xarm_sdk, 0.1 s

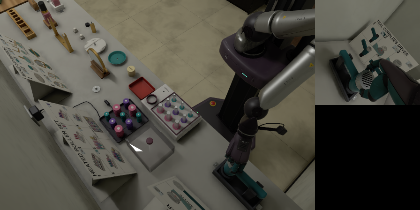R 398 341 177, 0 -1 -100, 80 59 -1, 51, tips 15 14 124, 24 80 125, 5 80 125, -10 43 57, -22 42 52. Base. Camera 798 441 1067, -27 -45 -85, -84 54 -2
arm.set_servo_cartesian([397.6, 340.7, 176.5, -179.4, 0.5, 126.4])
arm.set_gripper_position(449)
arm.move_thumb(15.0, 14.3, 124.3)
arm.move_index(24.4, 80.2, 125.1)
arm.move_middle(5.4, 79.8, 125.1)
arm.move_ring(-9.9, 42.5, 56.6)
arm.move_little(-21.6, 41.5, 51.6)
base.move(0.0, 0.0, 0.0)

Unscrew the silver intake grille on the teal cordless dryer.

arm.set_servo_cartesian([399.5, 342.2, 177.0, -179.9, 0.2, 159.8])
arm.set_gripper_position(318)
arm.move_thumb(17.0, 44.2, 117.3)
arm.move_index(22.4, 65.7, 123.1)
arm.move_middle(6.4, 65.3, 121.6)
arm.move_ring(-10.2, 43.5, 55.7)
arm.move_little(-21.6, 41.5, 50.6)
base.move(-0.2, -0.2, 0.0)
